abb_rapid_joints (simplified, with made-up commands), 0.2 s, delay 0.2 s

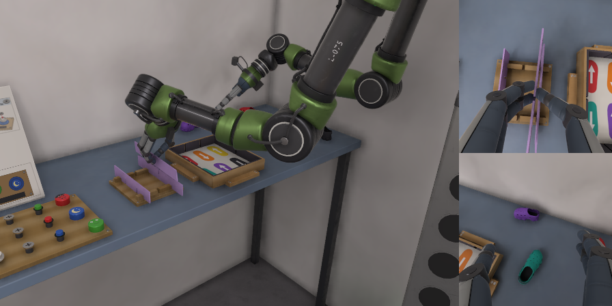R joints 13 4 101 45 -82 57, 619 -245 131, 67 -3 -74, 8 -99 11, 126, tips 0 -75 146, 12 74 147, -12 74 147. L joints 5 13 86 46 -95 62, 611 166 83, 40 -13 -91, -33 -94 -1, 0, tips 0 7 144, 12 -7 146, -12 -7 146. Torso joints 688. Base. Camera -73 990 594, 44 -79 -42, -87 -50 4
T_ROB_R: MoveAbsJ [12.6,3.7,100.8,44.9,-81.8,57.4], v10, fine, tool0;
T_ROB_R: g_MoveTo 126.1;
T_ROB_R: Set_thumb [0.0,-74.9,145.6];
T_ROB_R: Set_index [11.5,73.7,146.7];
T_ROB_R: Set_middle [-11.5,73.7,146.7];
T_ROB_L: MoveAbsJ [5.0,13.0,85.8,45.5,-94.5,61.9], v10, fine, tool0;
T_ROB_L: g_MoveTo 0.0;
T_ROB_L: Set_thumb [0.0,7.0,144.2];
T_ROB_L: Set_index [11.5,-7.4,146.5];
T_ROB_L: Set_middle [-11.5,-7.4,146.3];
Set_torso [687.7];
Set_base [0.0,0.0,0.0];

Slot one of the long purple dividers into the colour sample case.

T_ROB_R: Set_index [11.5,73.6,146.8];
T_ROB_R: Set_middle [-11.5,73.6,146.8];
T_ROB_L: MoveAbsJ [-10.4,8.3,93.4,41.2,-86.8,75.8], v400, fine, tool0;
T_ROB_L: Set_thumb [0.0,-6.5,137.2];
T_ROB_L: Set_index [11.5,4.1,140.6];
T_ROB_L: Set_middle [-11.5,4.1,140.6];
Set_base [0.1,0.1,0.0];
